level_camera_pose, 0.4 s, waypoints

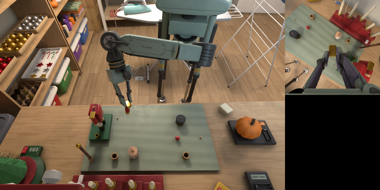R -94 550 410, 14 89 -44, -84 -13 -53, 21. Camera 1651, -3 78 62, 100 4 0
R476638352514589456416487447021

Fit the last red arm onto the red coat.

R451634364502590456402492480009
